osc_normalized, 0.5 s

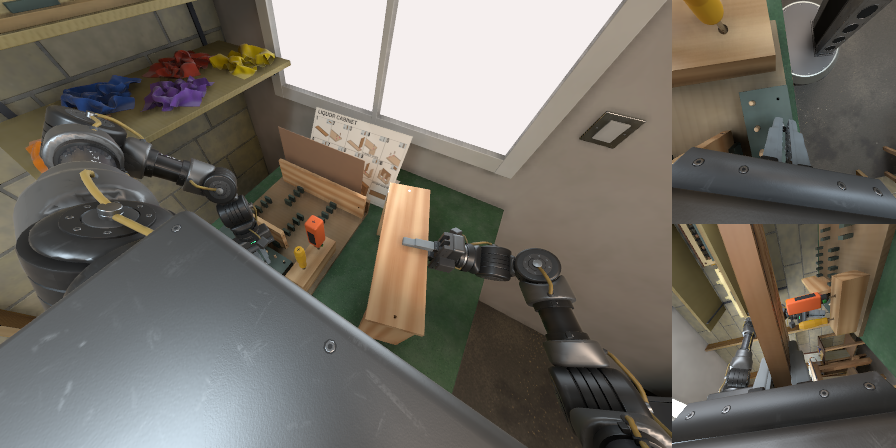R 446 48 257, -33 95 0, 0 0 -100, 15. L 244 411 87, -11 -29 -95, -94 35 0, 7. Base. Head 34 55. Camera 110 40 761, 47 32 -82, 56 -83 0

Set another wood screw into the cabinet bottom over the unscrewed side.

[0.000, 0.000, 0.000, 0.000, 0.000, 0.000, 1.00, 0.139, -0.094, 0.572, -0.173, -0.024, -0.154, 1.00, 0.000, 0.000, 0.000, 0.000, 0.000]
